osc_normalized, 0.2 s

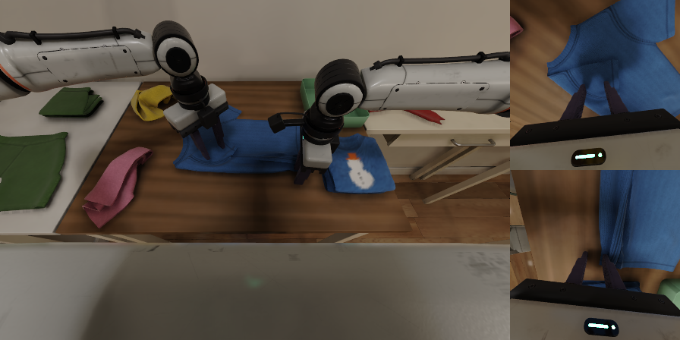R 379 -122 15, 3 -1 -100, 99 -12 3, 35. L 449 122 34, 2 -2 -100, 71 -70 3, 44. Base. Head 0 58. Camera 138 0 424, 53 0 -85, 0 -100 0

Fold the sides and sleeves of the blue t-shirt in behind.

[0.000, 0.000, 0.000, 0.000, 0.000, 0.000, 0.44, 0.059, -0.080, 0.085, -0.055, -0.001, -0.036, 0.48, 0.000, 0.000, 0.000, 0.000, 0.000]
